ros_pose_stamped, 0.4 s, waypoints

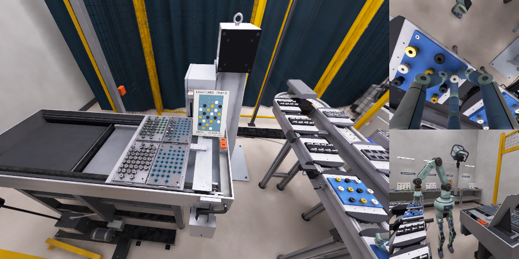R 147 -406 41, 0 0 -100, 100 3 0, 13, tips 0 -13 146, 13 8 145, -13 8 145. Base. Camera 54 211 626, 75 1 -66, 2 -100 0
pose: {position: {x: 0.1472, y: -0.4063, z: 0.0413}, orientation: {x: -0.696, y: -0.718, z: 0.000, w: 0.002}}
gripper: {position: 0.0131}
thumb: {thumb_x: 0.0000, thumb_y: -0.0134, thumb_z: 0.1458}
index: {index_x: 0.0129, index_y: 0.0079, index_z: 0.1453}
middle: {middle_x: -0.0131, middle_y: 0.0076, middle_z: 0.1453}
base: {forward: 0.0000, left: 0.0000, turn_left: 0.000}

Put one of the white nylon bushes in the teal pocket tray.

pose: {position: {x: 0.1483, y: -0.4052, z: 0.0649}, orientation: {x: -0.695, y: -0.719, z: 0.001, w: 0.001}}
gripper: {position: 0.0000}
thumb: {thumb_x: 0.0000, thumb_y: 0.0018, thumb_z: 0.1380}
index: {index_x: -0.0045, index_y: -0.0025, index_z: 0.1345}
middle: {middle_x: 0.0059, middle_y: -0.0034, middle_z: 0.1333}
base: {forward: -0.0007, left: -0.0003, turn_left: 0.000}
